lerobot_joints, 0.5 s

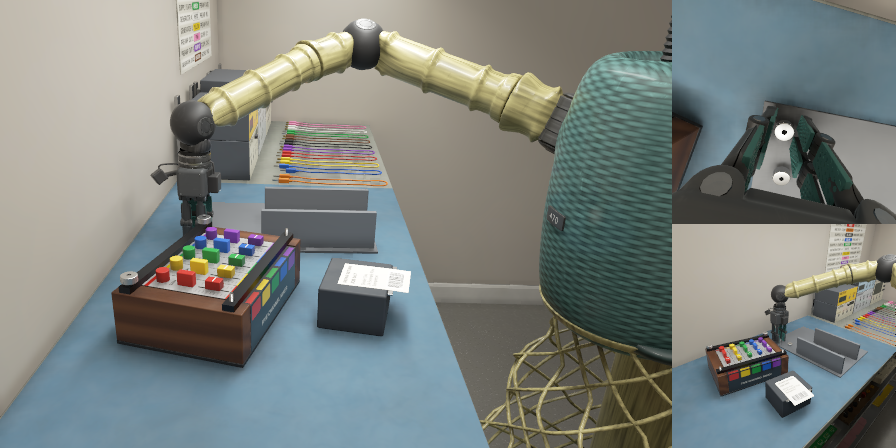R joints 110 35 58 84 -71 -72 49, 864 -217 31, 1 0 -100, -14 -99 0, 28. Torso joints 572. Base. Camera 708 902 511, -11 -92 -38, -99 10 4
{"j1.pos": 109.6, "j2.pos": 35.2, "j3.pos": 58.0, "j4.pos": 84.2, "j5.pos": -71.4, "j6.pos": -71.9, "j7.pos": 49.3, "grip.pos": 25, "t1.pos": 571.7, "forward.pos": 0.0, "left.pos": 0.0, "turn_left.pos": 0.0}

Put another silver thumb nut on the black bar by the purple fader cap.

{"j1.pos": 109.6, "j2.pos": 35.2, "j3.pos": 57.9, "j4.pos": 84.2, "j5.pos": -71.5, "j6.pos": -71.7, "j7.pos": 49.4, "grip.pos": 25, "t1.pos": 571.7, "forward.pos": 0.0, "left.pos": 0.0, "turn_left.pos": 0.0}
